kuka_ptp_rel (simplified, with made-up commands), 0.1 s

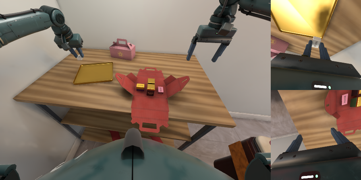R joints 116 48 -103 82 -74 99 -138, 509 -303 962, 0 -1 -100, 15 99 -1, 98. L joints 105 36 -105 57 95 -73 26, 665 320 904, 35 3 -94, -9 100 0, 25. Torso joints 249. Base. Head -1 46. Camera 110 -1 1178, 69 -1 -72, -2 -100 0

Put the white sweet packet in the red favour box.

L: PTP_REL {A1 0.44, A2 0.40, A3 1.08, A4 3.00, A5 0.26, A6 -0.48, A7 -1.59}
L: GRIP(23.5)
